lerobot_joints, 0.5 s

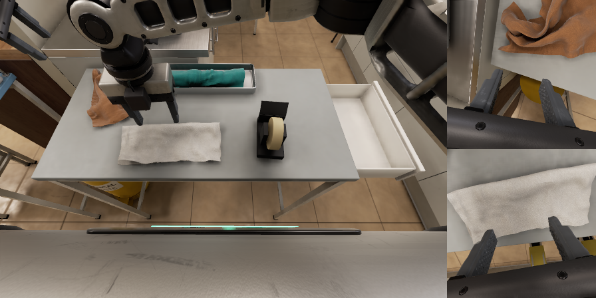R joints 96 -13 -101 77 99 -79 84, 360 148 918, 0 0 -100, 9 -100 0, 70. L joints 64 63 -46 82 75 -89 -79, 526 431 982, 31 -7 -95, -95 0 -31, 50. Torso joints 399. Base. Head 0 62. Camera 104 0 1252, 47 0 -88, 0 -100 0
{"right_j1.pos": 96.0, "right_j2.pos": -13.2, "right_j3.pos": -101.3, "right_j4.pos": 76.9, "right_j5.pos": 98.7, "right_j6.pos": -79.0, "right_j7.pos": 83.7, "right_grip.pos": 64, "left_j1.pos": 63.6, "left_j2.pos": 63.4, "left_j3.pos": -46.5, "left_j4.pos": 81.6, "left_j5.pos": 75.4, "left_j6.pos": -88.8, "left_j7.pos": -78.8, "left_grip.pos": 45, "t1.pos": 398.6, "forward.pos": 0.0, "left.pos": 0.0, "turn_left.pos": 0.0, "pan.pos": 0.1, "tilt.pos": 62.0}

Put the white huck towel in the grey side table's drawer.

{"right_j1.pos": 91.7, "right_j2.pos": -13.9, "right_j3.pos": -104.6, "right_j4.pos": 75.7, "right_j5.pos": 95.5, "right_j6.pos": -76.2, "right_j7.pos": 84.5, "right_grip.pos": 64, "left_j1.pos": 63.6, "left_j2.pos": 63.4, "left_j3.pos": -46.5, "left_j4.pos": 81.6, "left_j5.pos": 75.4, "left_j6.pos": -88.8, "left_j7.pos": -78.8, "left_grip.pos": 45, "t1.pos": 398.6, "forward.pos": 0.0, "left.pos": 0.0, "turn_left.pos": 0.0, "pan.pos": 0.3, "tilt.pos": 61.9}
